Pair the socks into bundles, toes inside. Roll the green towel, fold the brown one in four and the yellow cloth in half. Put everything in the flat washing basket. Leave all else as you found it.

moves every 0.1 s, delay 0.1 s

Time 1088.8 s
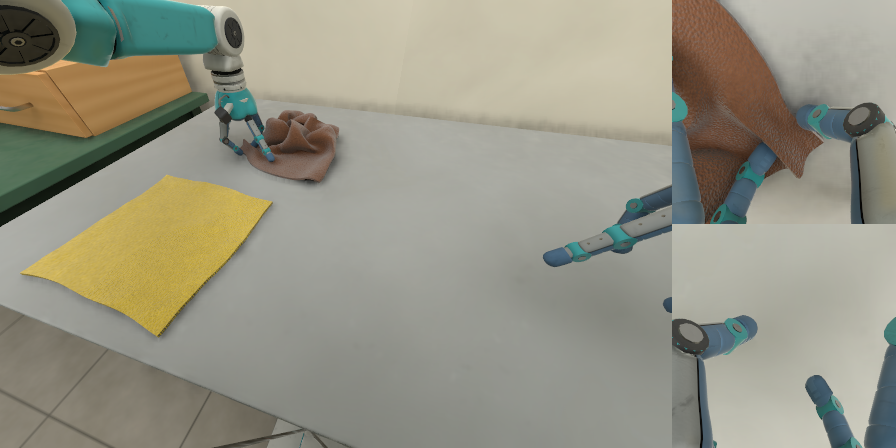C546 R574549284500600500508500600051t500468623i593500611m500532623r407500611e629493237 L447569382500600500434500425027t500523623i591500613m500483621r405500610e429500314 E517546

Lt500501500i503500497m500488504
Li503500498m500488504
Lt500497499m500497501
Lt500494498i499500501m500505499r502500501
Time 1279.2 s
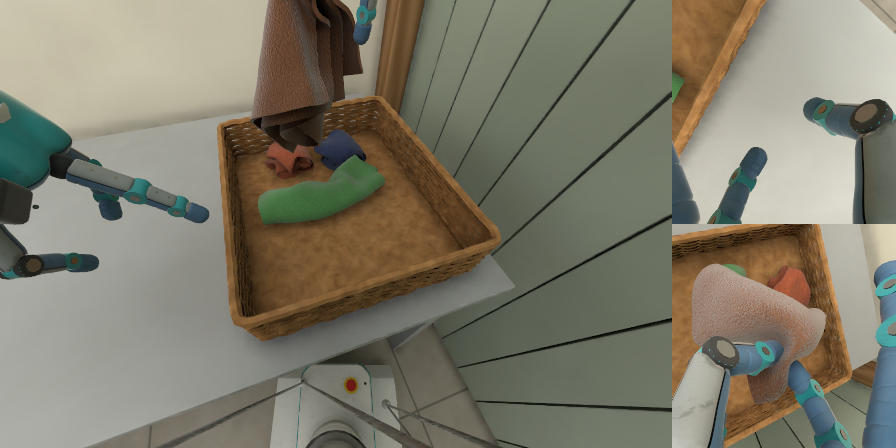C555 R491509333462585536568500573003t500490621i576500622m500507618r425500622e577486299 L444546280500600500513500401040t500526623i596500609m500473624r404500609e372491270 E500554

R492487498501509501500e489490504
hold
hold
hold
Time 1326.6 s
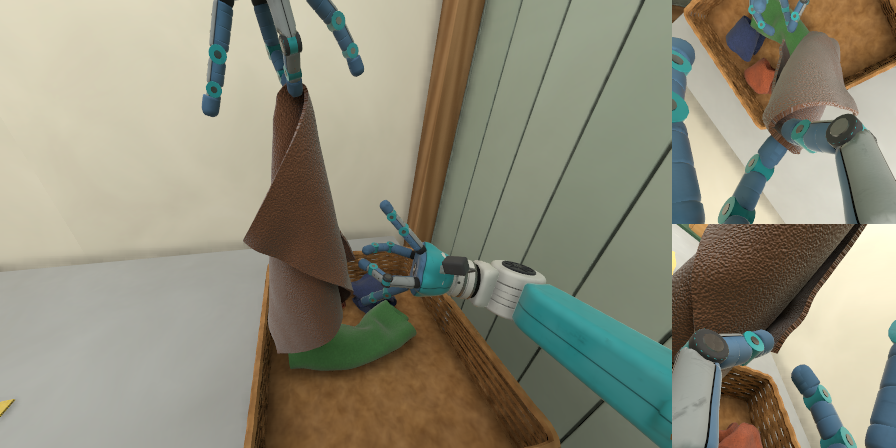C529 R511557331403490524524500597024t500481623i595500610m500518623r404500608e570541249 L488498323522597514538504408000t500508620i575500622m500494619r415500618e423411282 E509529

hold
hold
hold
hold
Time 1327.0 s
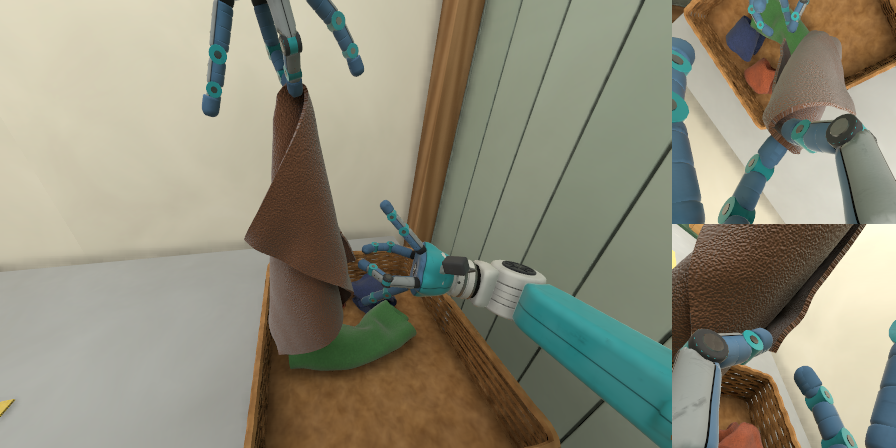C529 R511558331403490524524500597026t500480623i595500610m500519623r403500608e570541249 L488498323522597514538504408000t500508620i575500622m500494619r415500618e423411282 E509529

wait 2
R498498502
R495497504
R493497505
R494498504
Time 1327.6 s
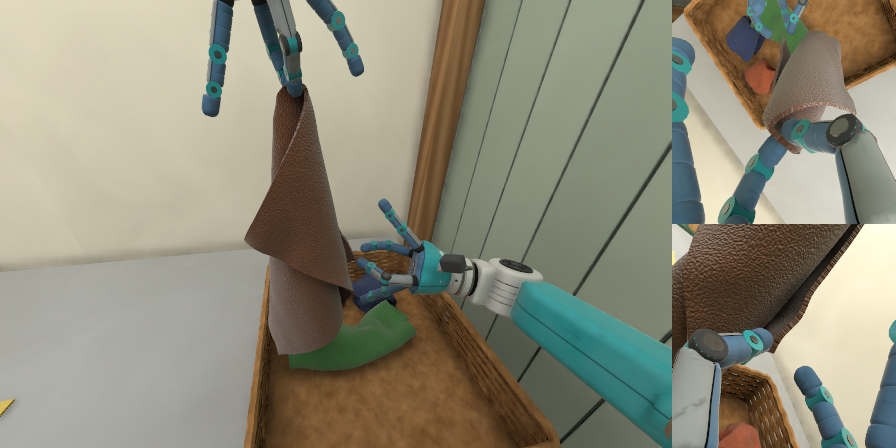C529 R510557332403490524524500597026t500480623i595500610m500520623r403500608e569540251 L488498323522597514538504408000t500508620i575500622m500494619r415500618e423411282 E509529

R494497503
R493497502
R492497502
R492498501
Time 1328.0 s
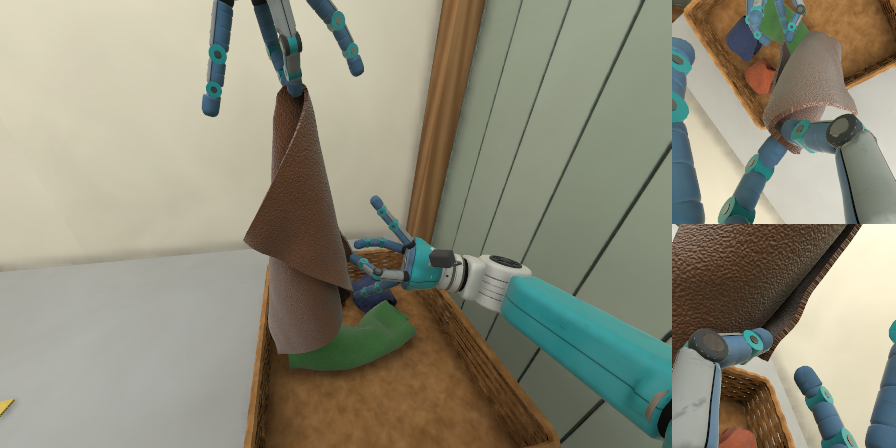C529 R507557334403490524524500597026t500480623i595500610m500520623r403500608e567538253 L488498323522597514538504408000t500508620i575500622m500494619r415500618e423411282 E509529

R491498500
R491498499
R494498499
hold
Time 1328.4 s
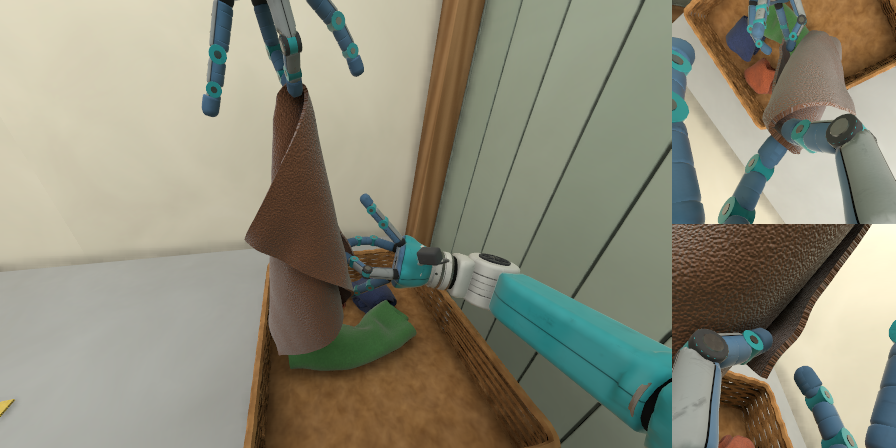C529 R504556334403490524524500597026t500480623i595500610m500520623r403500608e565538253 L488498323522597514538504408000t500508620i575500622m500494619r415500618e423411282 E509529

hold
hold
hold
hold
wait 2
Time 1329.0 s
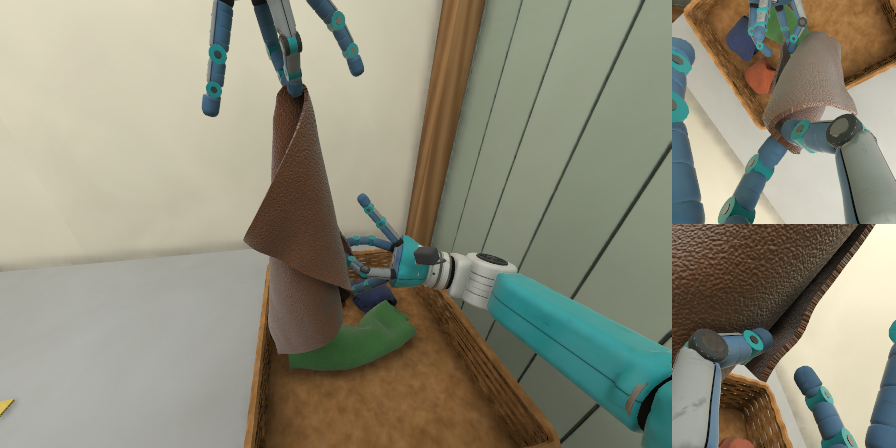C529 R504556334403490524524500597026t500480623i595500610m500520623r403500608e565538253 L488498323522597514538504408000t500508620i575500622m500494619r415500618e423411282 E509529

R499498498t500503499i501500499m500497499
R498498497t500507497i499500500m500491496r502500502
R497498496t500502499i501500499m500497499r501500500
R498498496t500507497i501500499m500489495r502500501
Rt500512493i499500501m500483490r503500503
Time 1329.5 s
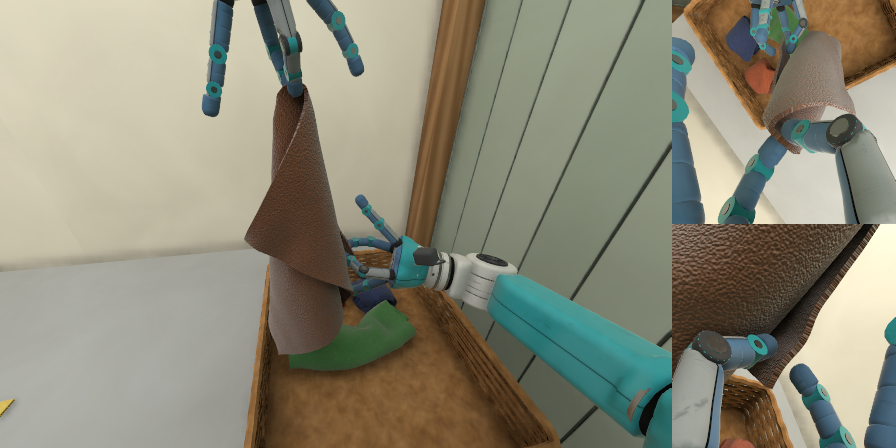C529 R503556334403490524524501597016t500485622i593500612m500514621r405500609e565539252 L488498323522597514538504408000t500508620i575500622m500494619r415500618e423411282 E509529

Rt500499501i503500497m500502501r498500498
Rt500501500i502500498m500498500r498500498
Rt500508496i499500500m500488493r501500500
R499498499t500517489i497500502m500477483r505500504
